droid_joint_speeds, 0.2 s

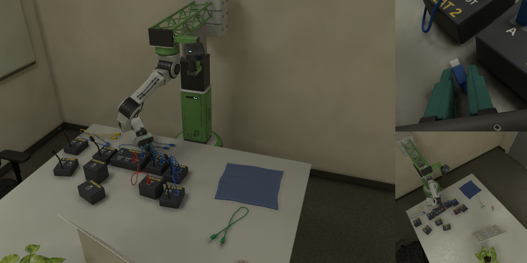R joints 10 78 146 113 -64 -98 -15, 560 -47 20, 46 64 -62, 82 -58 0, 20. Torso joints 440. Base. Camera 2242 921 1314, -80 -31 -51, -35 94 -3

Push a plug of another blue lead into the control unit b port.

[-0.01, -0.01, 0.02, -0.01, 0.02, 0.02, 0.01, 0.69, 0.000, 0.000, 0.000, 0.00]
